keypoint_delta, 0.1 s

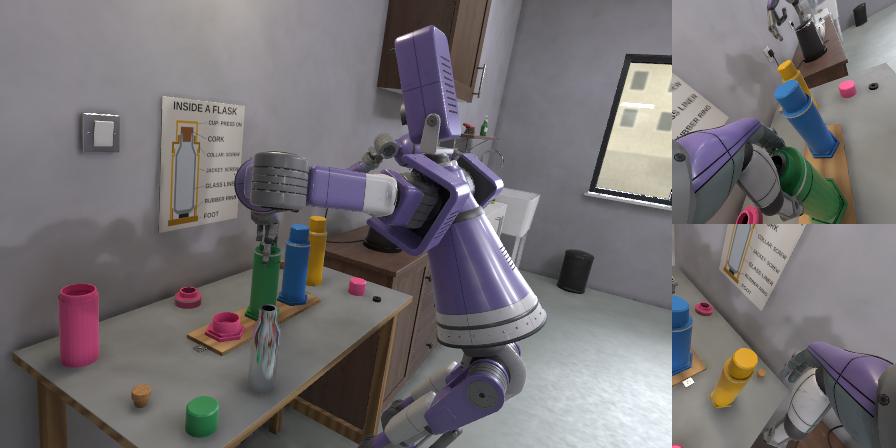R 73 275 1465, 0 100 -1, -97 0 25, 70, tips 15 4 124, 23 89 126, 6 89 126, -10 40 66. L -135 381 1098, 0 100 -1, 3 -1 -100, 65, tips 15 -7 124, 24 -87 125, 6 -87 125, -10 -43 56. Base. Camera 571, 3 24 97, 99 -13 0

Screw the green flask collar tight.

R500500500496499501504499499t500500500i500500500m500500500r500500500 L500501500474500519526500481t502473496i499515499m501513499r500500500
